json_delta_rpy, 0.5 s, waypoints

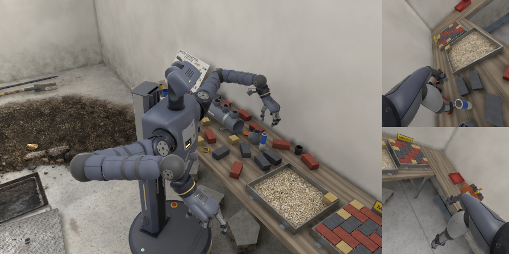R 407 -466 1125, 0 0 -100, 100 0 0, 96, tips 15 -12 123, 23 106 124, 6 106 125, -10 40 66, -21 39 60. L 409 380 1009, 0 0 -100, -93 38 0, 54, tips 15 -13 125, 24 -81 126, 6 -81 125, -10 -40 66, -22 -39 59. Base. Camera 609 -1008 1875, -36 74 -56, 90 44 2

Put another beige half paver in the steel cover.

{"right": {"position": {"x": 0.9, "y": 1.1, "z": -0.1}, "thumb": {"thumb_x": -0.1, "thumb_y": 0.3, "thumb_z": 0.1}, "index": {"index_x": -0.1, "index_y": 0.1, "index_z": 0.0}, "middle": {"middle_x": 0.1, "middle_y": 0.0, "middle_z": 0.0}, "ring": {"ring_x": -0.1, "ring_y": 0.2, "ring_z": -0.2}, "little": {"little_x": -0.1, "little_y": 0.5, "little_z": 0.2}}, "left": {"position": {"x": -1.1, "y": 0.8, "z": -0.1}, "thumb": {"thumb_x": 0.2, "thumb_y": -0.2, "thumb_z": 0.2}, "index": {"index_x": 0.0, "index_y": 0.2, "index_z": 0.0}, "middle": {"middle_x": 0.2, "middle_y": -0.4, "middle_z": 0.0}, "ring": {"ring_x": -0.1, "ring_y": 0.3, "ring_z": -0.2}, "little": {"little_x": 0.2, "little_y": 0.0, "little_z": -0.8}}, "base": {"forward": 0.0, "left": 0.0, "turn_left": 14.7}}
